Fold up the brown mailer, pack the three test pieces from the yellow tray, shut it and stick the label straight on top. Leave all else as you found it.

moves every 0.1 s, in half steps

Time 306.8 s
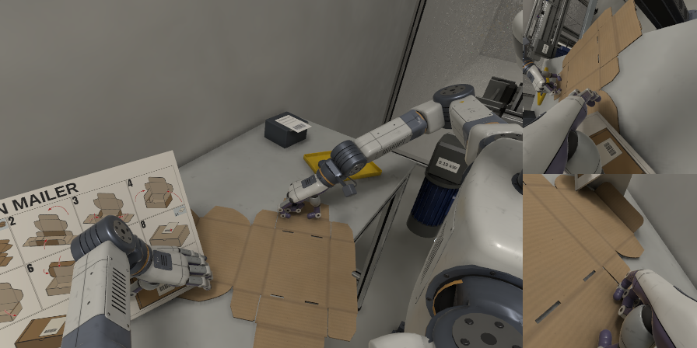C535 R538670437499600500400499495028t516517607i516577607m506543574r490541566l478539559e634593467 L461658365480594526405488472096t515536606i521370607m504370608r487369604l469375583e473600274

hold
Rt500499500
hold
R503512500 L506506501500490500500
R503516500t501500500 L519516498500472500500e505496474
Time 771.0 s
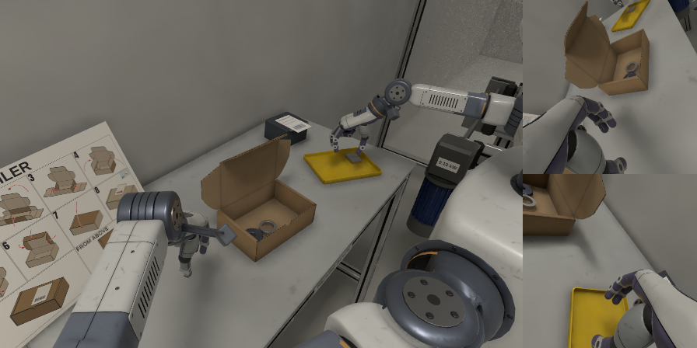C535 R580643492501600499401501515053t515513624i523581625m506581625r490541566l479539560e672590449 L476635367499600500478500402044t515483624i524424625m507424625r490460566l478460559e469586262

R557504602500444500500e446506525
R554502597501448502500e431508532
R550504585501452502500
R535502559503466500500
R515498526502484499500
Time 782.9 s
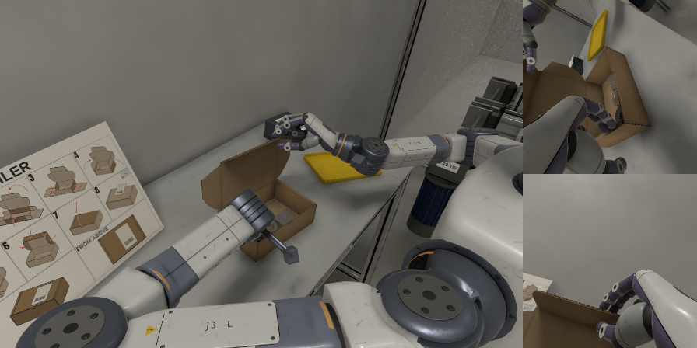C535 R519610443411543512464415539012t515532625i524558626m506558625r490540566l479539559e650614453 L500649396465591524447502415043t515483624i523425625m507424625r490460566l478460559e460593296

Rt500505500i500494500m500495500 Li503497502
Rt500505500i500494500m500495500
Rt500505500m500495500
Rt500505500i499499499 Li503496501
Rt501509497i498493498m500497498
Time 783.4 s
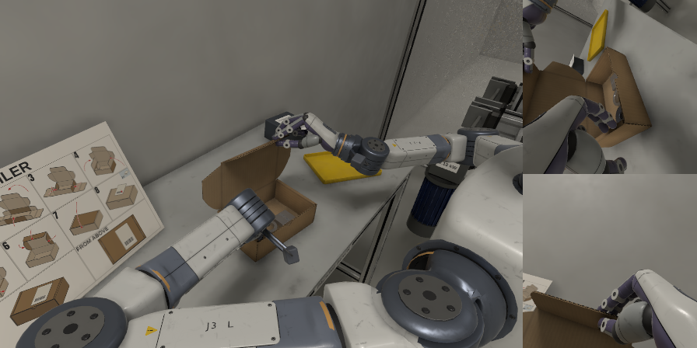C535 R519610443411543512464415539000t515537625i524552626m506552626r490540566l479539559e650614453 L500648396465591524447502415043t515483624i523425626m507424625r490460566l478460559e460593296

Rt503525489i496486494m499490493r500500497l500500498 Li503495500
Rt505538478i494480490m499484489
Rt506540476i493479489m499483489r500500497l500500497
Rt506540476i492478489m499482489r500500497 Li503495501
Rl501501498
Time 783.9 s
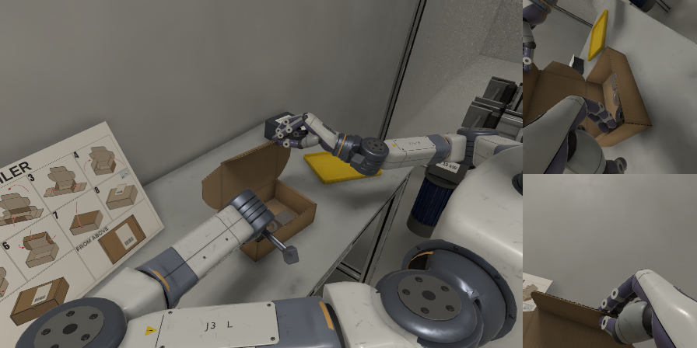C535 R519610443411543512464415539000t515539624i525551626m506551624r490540562l479540556e650614453 L500649396465591524447502415044t515483624i524424625m507424625r490460566l478460559e460593296

Ri492477488r500500497l501501498
R498500504r500500497l500501498
Li503494501
Rm498483489r500501497l500500498
hold
Rl500501498
hold
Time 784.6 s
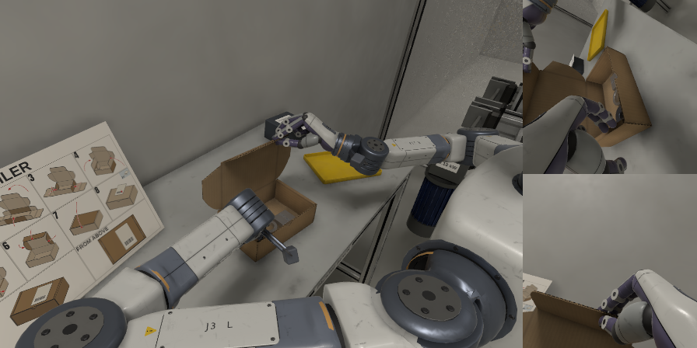C535 R519610443411543512464415539000t516539624i525551626m506550624r490541557l479541552e650614453 L500649396465591524447502415044t515483624i524424626m507424625r490460566l478460559e460593295

R498504501506500505500r499501499e502504499
R502510499515500514500 Li503494500
R503514498523500520500
R503516498525500524500r500502499 L499516498
R503518498526500525500
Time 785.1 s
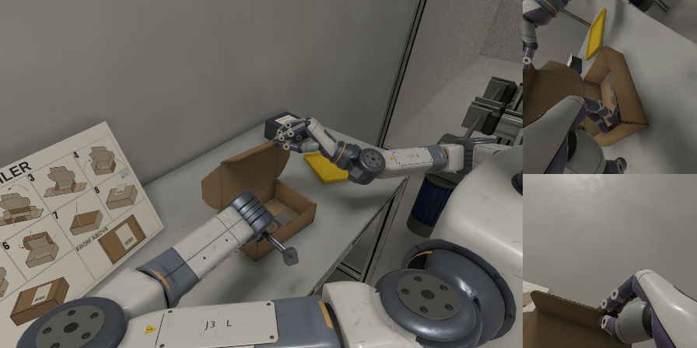C535 R519612443406530517475407527000t516539624i525551626m506550624r490542556l478542551e650621450 L500650396465591523447501415047t515483624i527418625m507424624r490460566l478460559e460593296

R506522495526500525500 Li499502500
R502528499526500525500 Li498503500m500500501
R495536506525500524500 Li498505500
R487544512522500519500 Li498506500m500500501
R482550519514500512500 Li498507500
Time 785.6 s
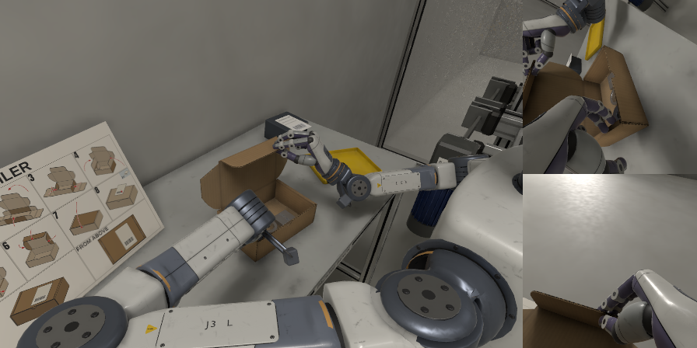C535 R519617443402506521495400506000t516540624i525551626m506551625r490543556l478542551e647631445 L500650396465591523447501415046t515483624i525418626m506424625r490460566l478460559e460593296

R483542518508500507500 Li498507500
Li498508500
R495516506 Li499509499
Rt506539477i492479489m498479488 Li499510499
Li499510499
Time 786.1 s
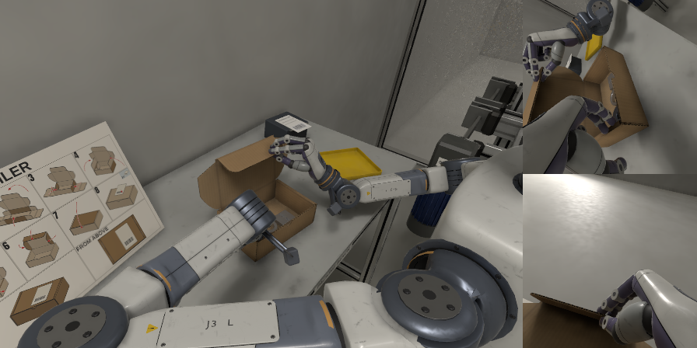C535 R517621445402501521500400502000t515539624i525550626m506553625r490543556l478542551e644633445 L501650396465591523447501415045t515483624i524420626m506425625r490460566l478460559e460593296

Rt504530485i494484492m498484491 Li499511499m501498501
R498518504499500496500t501511496i498494498m499494497 Li498511499
R497524502t500499500i500501500m500501500 Li498512498m501497501
R497526502500502497500t500497500i500504500m500503500
R497524502500502497500t501496499i500506500m500504499 Li499512498
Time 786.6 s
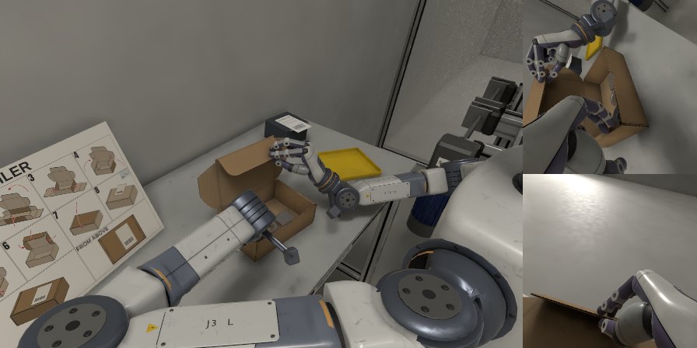C535 R517624446402501522499400501004t514536624i525552626m507558626r490543556l478542551e644633444 L501650396465591523447501415044t515483624i523422625m506425625r490460566l478460559e460593296

R497522502t501484500i501521499m500515499r500498504l501498502 Li499512498m501496501
R495520504t501479500i499530496m498521498r500499503l501497503
R495518504t500484500i498528495m499520498r500498507l500498505 Lm500495501
R495514504t500493500i496516497m498513498r500499504
R495514504t500499500i499499501l500500503 Li499511499m500495501
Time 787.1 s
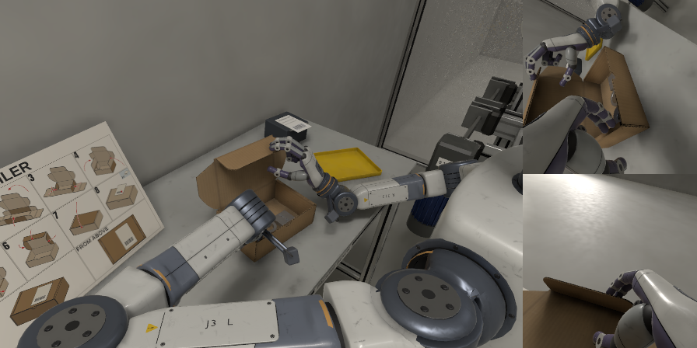C535 R517628446402502522498400501055t515517624i523586622m506587624r490541562l478539556e643634444 L501650396465591523447501415044t515483624i523424625m506424625r490460566l478460559e460593296

R495514504i500492503m498499500r500500502
R495514504i501489503m499495500r500500502l501500502
R498512501499500498500i500489501m500493500r500500502 Li500508499m500501500
R513502488495500494500i499490500m500493500r500500502l501500502 Li500507499m500503499
R528492471490500490500i499492500m500492501 Li501506499
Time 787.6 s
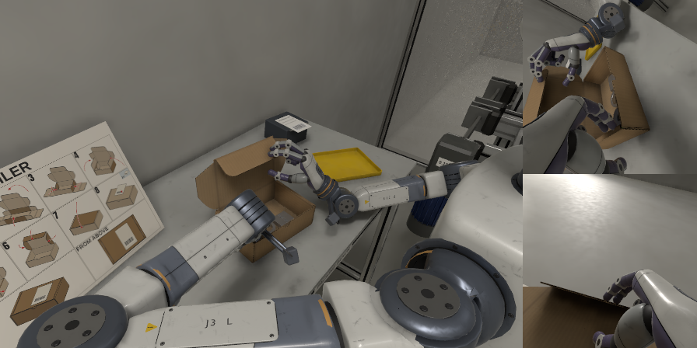C535 R518630445402504522496400503047t515517624i524576626m505582624r490541565l479539559e643635443 L500650396465591523447501415043t515483624i523427625m506422625r490460566l478460559e460593296

R539484458485500486500i499494500m500493501r500499501l500500501e550486497 Li501505499
R541478454482500483500m501493501 Lm500501500
R542472453477500480500 Li500504499
R544464452474502475500i500499499m501495499 L498502497i500503499
R549454445467500470500i500501499m500496499e551462504 L498486494497498502500i500502500
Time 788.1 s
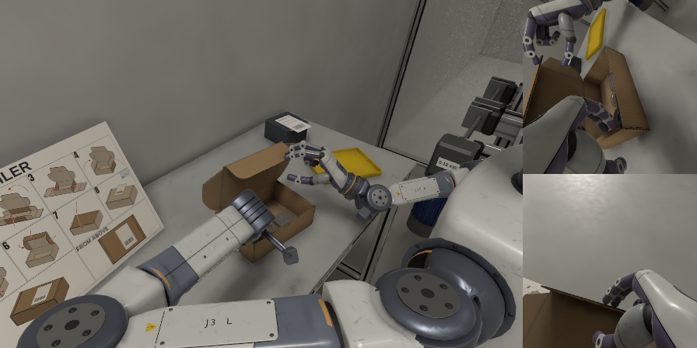C535 R528623433405525520479405522041t515517624i523571625m506575625r490540566l479539560e657631442 L500650396465591523447500415042t515483624i524427625m506424625r490460566l478460559e460593296

R552450446465500467500i500503499e544446515 L497468492e499474498
R544462482461508465500i500504500m500499500e526434525 L492462493497492492500i500501500
R534476525461516462500m500502500 L486470495494484482500i500497500
R523486558463516458500m500503500 L479478496492478476500i500495500
R520486570463516458500i500501500 L476480495491476474500
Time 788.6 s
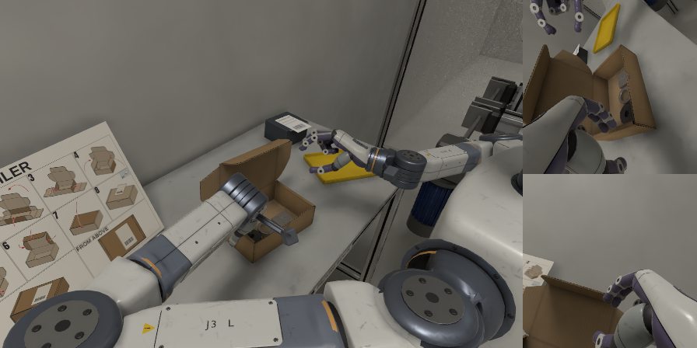C535 R538617436420559514456427553044t515517624i524576625m506576625r490540566l479539560e664614448 L497643394473595514457502410043t515483624i524425625m506424625r490460566l478460559e460589294

R520484570463530461500 L475482494491476474500
R521484567463544461500 L475482494492474473500
R521488567463544458500 L475482494491474472500
R517490570461536459500e456454525 L475484494491474472500
R513494570457522467500 L474484495491474472500
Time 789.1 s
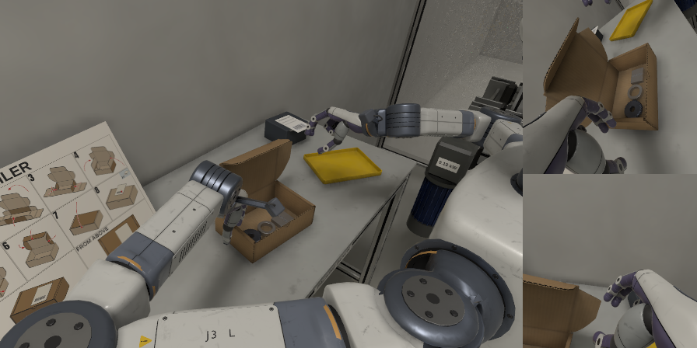C535 R544615453449585511459465584044t515517624i524576625m506576625r490540566l479539560e657602454 L492638392495600503479502402044t515483624i524424625m506424625r490460566l478460559e460587290

R505498566454508479500 L475484494491474472500
R493508563449492496500 L477484492490476473500
R482516559444480509500 L477482492491476474500
R476522558442474519500 L475484494492474473500
R473522558441472525500 L475484494491474472500
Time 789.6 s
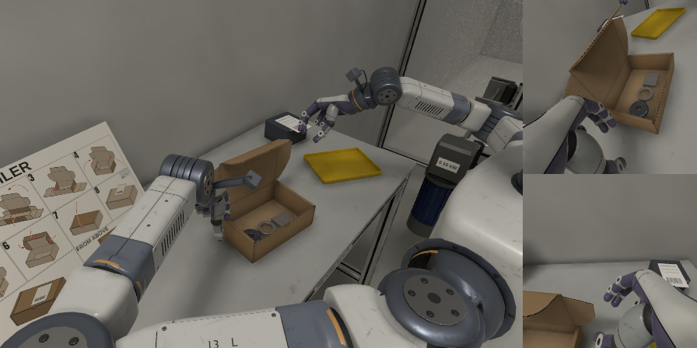C535 R541617466450579465447504585044t515517624i524576625m506576625r490540566l479539560e659599454 L487634390519598497501497400044t515483624i524424625m506424625r490460566l478460559e461586286

R473522558441472525500 L474486492491474472500
R474522555444474522500 L474486495492474473500
R484516535464484515500 L474486505497474472500
R492508513 L474484515501474474500
L476484521505472474500
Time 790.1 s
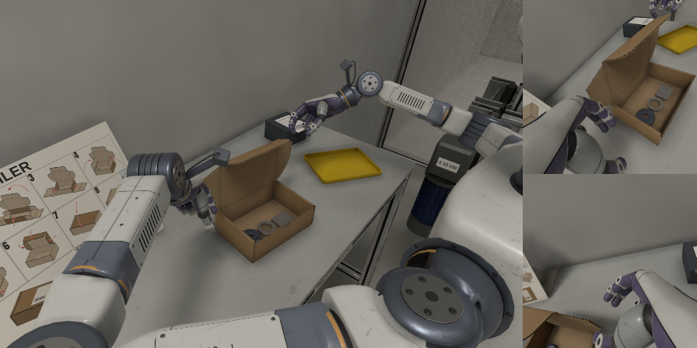C535 R537620474448557436434521572044t515517624i524576625m506576625r490540566l479539560e653605455 L481630391542591501521491403044t515483624i524424625m506424625r490460566l478460559e461587284

L476484525506472475500e499498498
L475486526508472477500
L475484529508472477500
L476486528509470476500
L478486527509470476500
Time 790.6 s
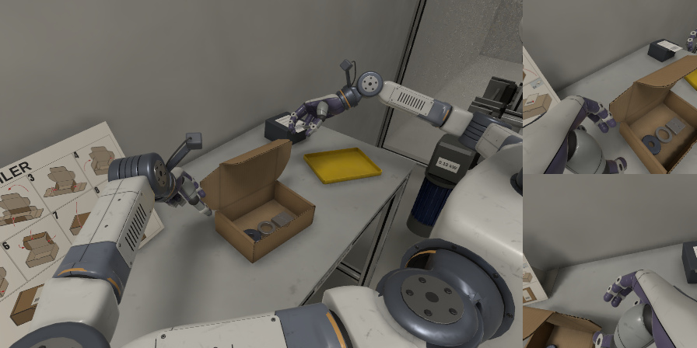C535 R537620474448557436434521572044t515517624i524576625m506576625r490540566l479539560e653605455 L476626399558579519543490410044t515483624i524424625m506424625r490460566l478460559e461587285

L476486525508472474500
L475486526506472475500
L476486528506472475500
L478486527508470477500
L478486527509470476500
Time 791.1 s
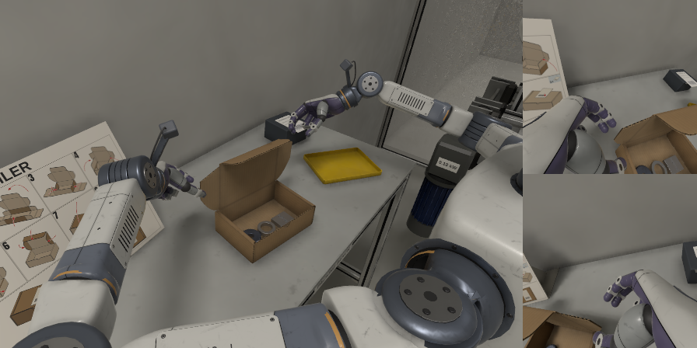C535 R537620474448557436434521572044t515517624i524576625m506576625r490540566l479539560e653605455 L470622406566564539561484423044t515483624i524424625m506424625r490460566l478460559e461588285

L478486524508474477500
L486492515505484484500
L495498506502492493500
hold
hold
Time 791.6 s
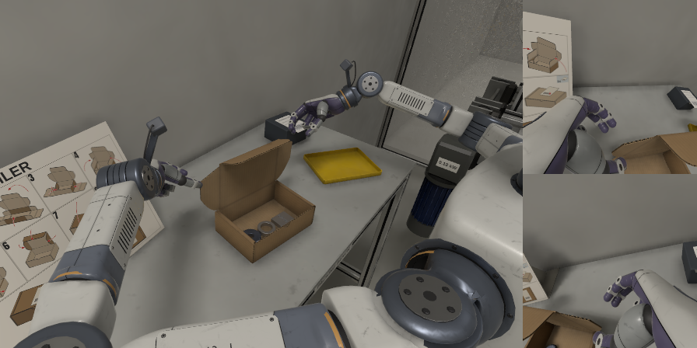C535 R537620474448557436434521572044t515517624i524576625m506576625r490540566l479539560e653605455 L468620409567556548567480429044t515483624i524424625m506424625r490460566l478460559e461589286

hold
hold
hold
R500500497
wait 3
R494506492t500505500i500496500m500496500 L510508510501502502500t500495500i500504500m500505500
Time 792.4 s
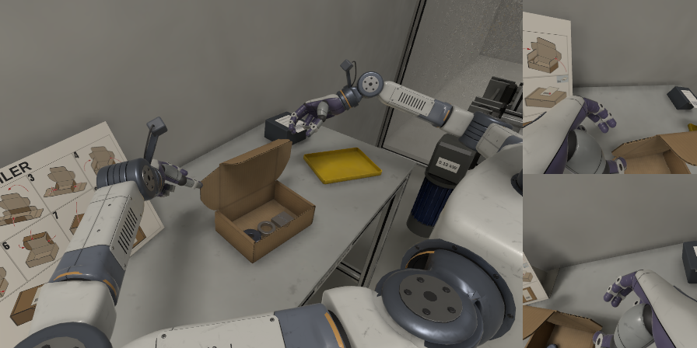C535 R537620473448557436434521572044t515517624i524576625m506576625r490540566l479539560e653605455 L468620409567557548567480429044t515483624i524424625m506424625r490460566l478460559e461589286

R485512484501502502500 L519514518
R480516477t500505500i500496500m500496500 L522520523501504502500t500495500i500504501m500505500e496496521
R482514479501502502500t500504500i500496500m500496500e497502500 L520520523t500496500i500504501m500505500e497498522
R483514478501502502500t500504500i500496500m500496500 L521520522501502502500t500496500i500504500m500505500
R483514478502502503500i500496500m500496500 L521518522t500496500i500506500m500505500
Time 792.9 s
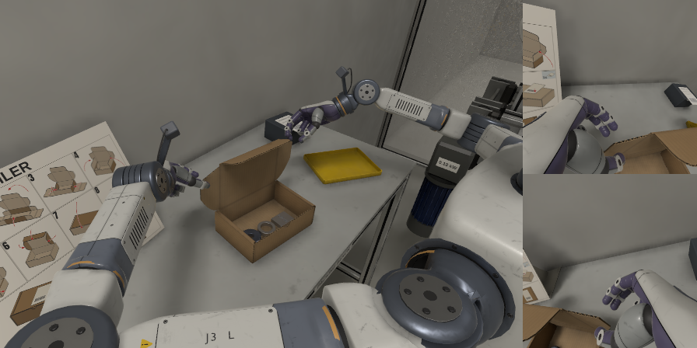C535 R533623469447557438435520574031t515524624i524570625m506570625r490540566l479539560e652606454 L473624414568557547566482427030t515476624i524430626m506432625r490460566l478460559e460589291

R482516476t500504500i500496500m500496500 L514512512500502500500t500495500i500506500m500505500
R482514479503502500500t500504500i500496500m500496500 Lt500495500i500505500m500505500
R489510486t500504500i500496500m500496500 L500502500t500495500i500506500m500505500
Rt500504500i500496500m500496500 Lt500496500i500506500m500505500
Rt500504500i500496500m500496500 L500500500t500495500i500506500m500505500
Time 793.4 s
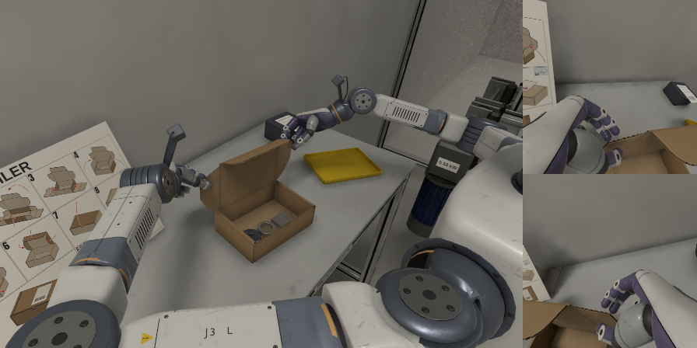C535 R529626464446558439436518575019t516529624i524564625m506564625r490540566l479539560e651608454 L475626416568557546565482426014t515469625i524439626m506439625r490460566l478460559e460590292

R500500500t499504500i500496500m500496500 Lt500495500i500506500m500505500
Rt499504500i500496500m500496500 Lt500495500i500506500m500505500
Rt500504500i500496500m500496500 Lt500495500i500507500m500505500
Rt500504500i500496500m500496500 Lt500495500m500505500
Rt500504500i500496500m500496500 Lt500498499i499503499m500501499
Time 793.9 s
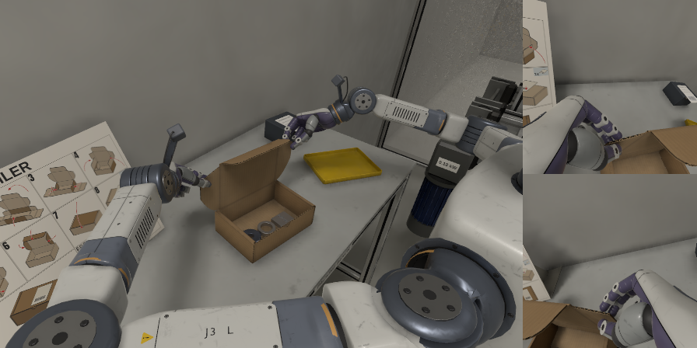C535 R529626464446558439436518575007t515536624i524557625m506558625r490540566l479539560e651608454 L475626416568557546565482426001t515463625i524448626m507446626r490460566l478460559e460590293

Rt500504500i500496500m500496500 Lt500491496i498505497m499504497r500500499l501500499
Rt500504500i500495500m500495500 Lt502483493i498507496m499508495r500500497l501500497
Rt500501500i500495500m500501500 Lt502478491i498509496m499510495
Rt501507497i499498499m500497498l500500499 Lt503480492r500500497
Rt502515494i498496497m499493496r500500497l501500498 Lr500500497l500500498
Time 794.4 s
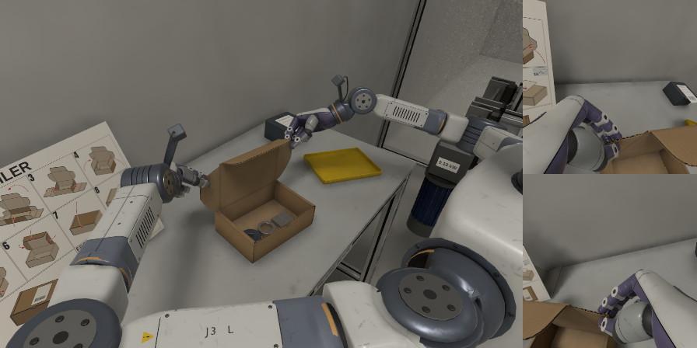C535 R530626465446558439436518575001t515538625i524552626m506556625r490540566l479539559e651608454 L475626416568557546565482426000t515461624i524449625m506447625r490460563l479460556e460590293

Rt502522491i498493496m499490495l501500497 Ll500500498
R500500500500502500500t502519492i498492496m499490495r500500497 L499500498500498500500i497509496r500500497l500499498
R505500496500514497500r500500497l501500497 L504500495497486502500
R508500491502528496500r500500497 L508500491495472504500t502481492m499510495r500500497l500499498
R510500487504534495500r500500497l500501498 L513500488495466504500
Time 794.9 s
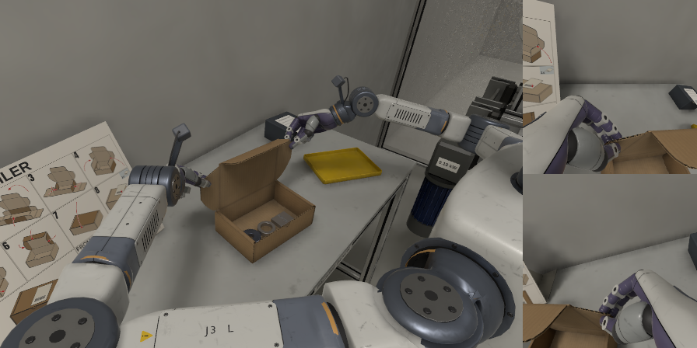C535 R530626464441559445443518580000t515541624i523552624m506555625r490540561l479539555e653606454 L475626416563559551572482433000t515461624i524449625m506446625r491460559l479459554e460588291

R510500487505536494500r500500497l500500498 L513500488495464504500
R509500488505538494500 L510500490495462504500r499499499l500499498
R507500490504538495500m499488494r500501498l500501498 L510500493495462504500
R508502487504536495500 L513500490494462505500e499502518
R510502483502536493500 L517502490494462505500i498507497m499512493r500499499e498500527
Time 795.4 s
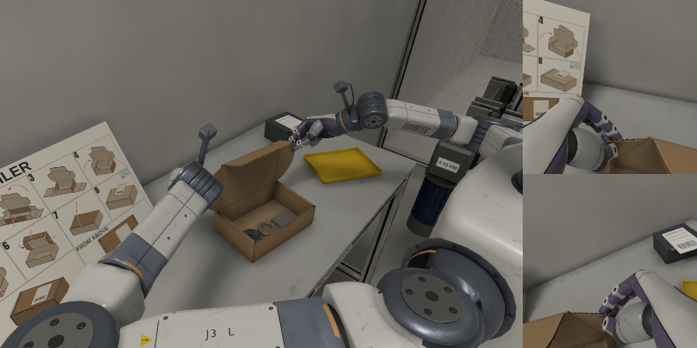C535 R531626461430564468471516594000t513541623i522551624m505556626r490540558l479540552e655606454 L478626414542563566590483459000t514461624i523450625m506445626r490459557l478458551e460588291

R510502480502538493500t504518493i499494498r500501499l500501499 L520502490494462505500
R508504477502538493500e466510508 L522502489495464504500
R507504472502536493500 L527504490494466502500t505482493m500514492r500498499
R506506468502532493500t505518493i499495498m500486492r499501499l500501499 L532506489492468503500
R501506459502530493500 L540506493492470503500
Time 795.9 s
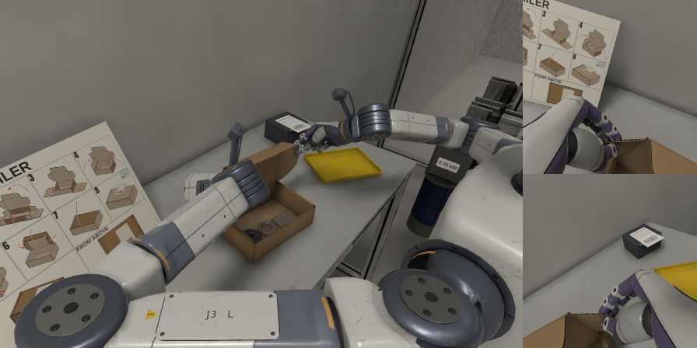C535 R534626457427568492503514599000t513541623i523551624m505557626r490542557l478541551e647609455 L482626411518567572598486489000t513460623i523450625m504444626r490457556l478458551e459589301

R497508452502526493500 L548508497494472502500
R487506450502524493500 L551506504494476502500e509498588
R479506453501522494500 L547506512494478502500
R480504467499514496500t504517493i499491496r500501500 L532504513496486501500i497511495m502509495
Ri498490496m500491495
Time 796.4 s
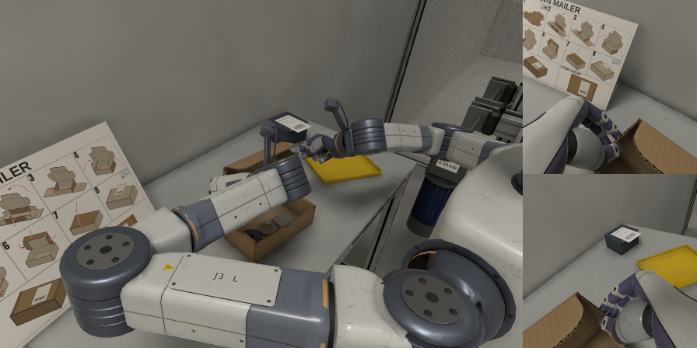C535 R532627447429570509524512596000t516540624i523554625m506553624r490542556l478542551e630614455 L491627411500570572599488511000t517462624i525446626m504449623r490457556l478458551e461590319

Lt500480492i497512496m501506497
Rt500519492m500493496 L509504506
hold
Rt500510496i499495498m499496498 Lt499490496i498506497m500503498
Rt501500500i501500500m500499500 Lt501500500i500500499m501500500
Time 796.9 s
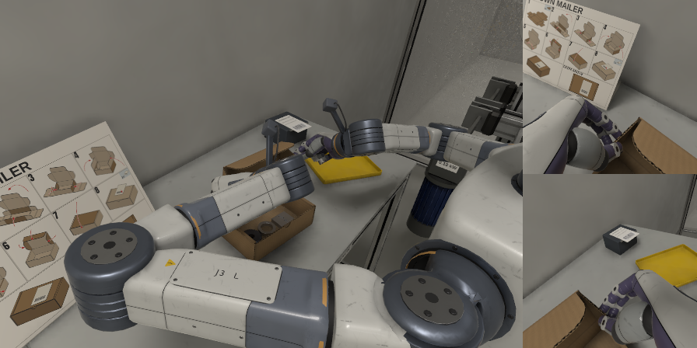C535 R532627447430571510525511596000t517539624i523554625m506553624r490543556l478542551e629614455 L491627411499570572598488513000t518462624i525446626m506449624r490457556l478458551e462590320

Rt500498500i500502500m500502500 Lt500502500i500498500m500498500
Rt500496500i500504500m500505500 Lt500504500i500496500m500496500
Rt499490500i501510500m500512501r500499502l500499501 Lt498510500i500489500m500488501r500501502l500501501
Rt499480500i501522499m500521501r500498504l501497503 Lt497520499i499477498m500478501r500503503l501503503
Rt499483500i500522499r500499503l500499504 Lt497516500i498479498r500502506l501502505
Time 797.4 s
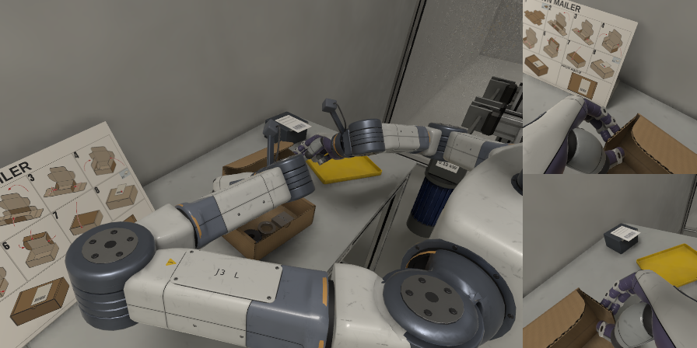C535 R532627447430571508524512596023t516528624i525567625m506566625r490542558l478541552e629614455 L492627411500570571599488511024t517474625i526432626m507436625r490458558l478460552e462590320

R499502498i498517499m500513501r500499506l500499503 Lt498509500i497484498m500486501r500501504
Ri499502500m500507500l501499505 Li499498500m500493500l500500502
Ri500496501m500504500r500499505 Li500504501m500495500r500500502l500500503
Ri501494501m500501500r500500502l501500504
Rr500500502l500500502 Lm500500501r500500502l500500503
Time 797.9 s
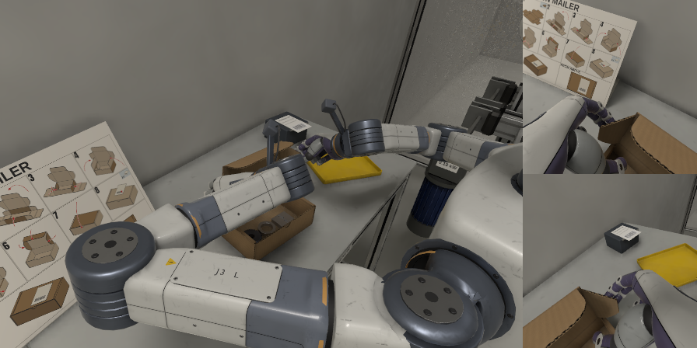C535 R532628447430571508523512596047t515517624i524578625m506581625r490540565l479539558e629614455 L492627412501570571599488511047t515483625i524422625m506420625r490459563l479461558e462590320

R510492503500496500500m500498500 L498492491500504500500m500503500r500500502
R526480505498490501500m500497500 L494480475502508499500i500502500m500504500r500500502
R538474514498484504500m500497500 L483476465503516498500r500500502
R538480521499476506500m500497500e597472499 L475482464506526498500i500501500
R533498533502466509500e616472488 L462498473508536501500
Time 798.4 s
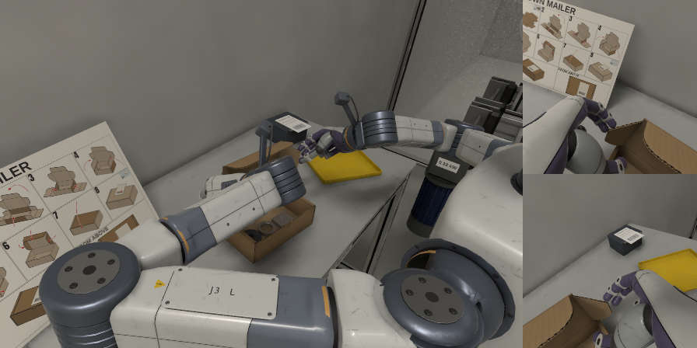C535 R537624449428570500513513598045t515517624i524576625m506577625r490540566l479539560e641610456 L490624406509569572599486500044t515483625i524424625m506423625r490460566l478461559e460588307

R523516548504456512500e633472477 L450518483512544503500
R519528556504450515500 L442530489515550504500
R517532560505448516500 L440532490518552504500
R508528554504446515500 L447528500515552504500
R488518544501446512500 L460518517510554500500e505482474
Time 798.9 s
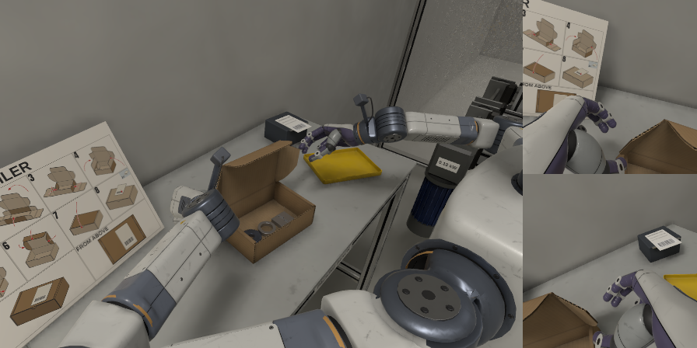C535 R542630460427562471470509595044t515517624i524576625m506576625r490540566l479539560e667604449 L478629403537561570591492459044t515483625i524424625m506423625r490460566l478461559e462591280

R473506533500454510500 L474508532507546500500e494466512
R470502523499466506500 L483500533506534498500
R475500514500476503500 L493500528502526499500
R479496506500480503500 L496496521502522499500
R479498506498480501500 L497496520502520499500
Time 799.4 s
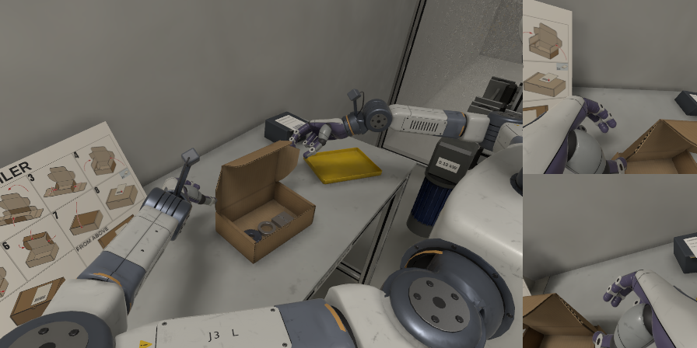C535 R536630464436558451444508582044t515517624i524576625m506576625r490540566l479539560e663603452 L475630410558558558574493433044t515483625i524424625m506423625r490460566l478461559e461582285

R476498508498478501500 L492498523500520500500
R473500510498476501500e461508512 L490500530500522500500
R470500510498472501500 L491498532502526499500
R469498509498470501500 L495498529502530499500
R476498505500476503500 L497498522502524499500
